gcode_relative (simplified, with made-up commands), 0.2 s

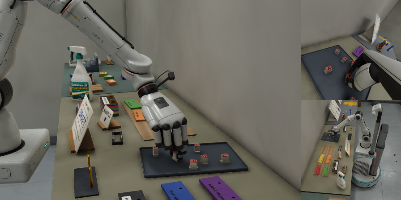R 631 -70 33, 12 7 -99, 44 -90 0, 3, tips 21 49 176, 24 84 178, 7 62 103, -14 57 91, -30 56 82. Base. Camera 518 -1075 464, 4 97 -25, 100 -5 -3

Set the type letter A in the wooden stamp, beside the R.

G91 G1 X0.0 Y0.2 Z3.1 A0.0 B0.0 C0.0 S0.0
M100 (thumb) 0.2 2.2 -0.8
M100 (index) 0.2 -2.4 -1.1
M100 (middle) 0.6 0.2 -2.4
M100 (ring) 0.0 0.0 -2.4
M100 (little) 0.5 0.6 -2.1
